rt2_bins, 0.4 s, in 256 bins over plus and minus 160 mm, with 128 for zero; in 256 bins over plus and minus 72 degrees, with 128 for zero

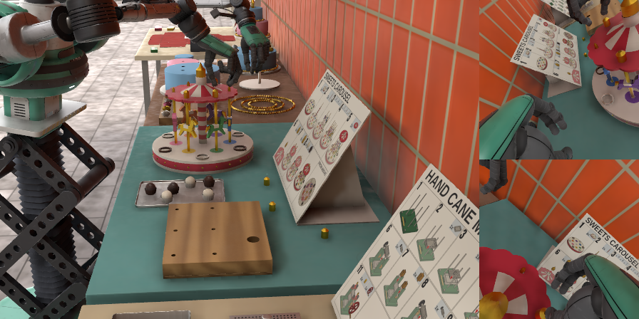R 504 89 208, 0 0 -100, 94 34 0, 26, tips 15 26 125, 24 67 125, 6 67 125, -10 40 66, -22 39 59. L 533 376 183, 0 0 -100, -64 77 0, 25, tips 15 -27 124, 24 -67 125, 6 -67 125, -10 -40 66, -21 -39 60. Base. Camera 858 -1389 573, -19 91 -37, 98 20 -1

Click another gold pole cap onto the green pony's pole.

0 129 128 122 128 128 128 185 128 128 128 128 128 128 128 128 128 128 128 128 128 128 128 128 128 128 128 128 128 190 128 128 128 128 128 128 128 128 128 128 128 128 128 128 128 128 128 128
